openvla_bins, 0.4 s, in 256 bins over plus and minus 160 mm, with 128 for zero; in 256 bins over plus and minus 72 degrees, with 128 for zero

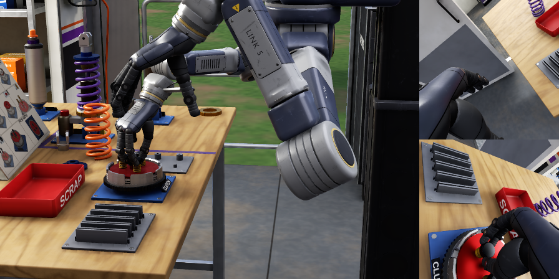R -169 46 1647, 1 95 30, -74 21 -63, 14, tips 7 32 123, 25 59 125, 7 64 125, -10 40 59, -21 40 54. L -83 -50 1121, 1 96 29, 99 3 -14, 96, tips 15 12 123, 21 -106 124, 4 -106 125, -13 -107 122, -28 -104 102. Base. Camera 603, -1 -96 -29

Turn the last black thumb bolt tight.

128 127 127 128 167 141 0 132 129 127 128 128 128 128 127 128 128 129 127 128 129 126 128 128 128 128 128 128 255 128 128 128 128 128 128 128 128 128 128 128 128 128 128 128 128 128 128
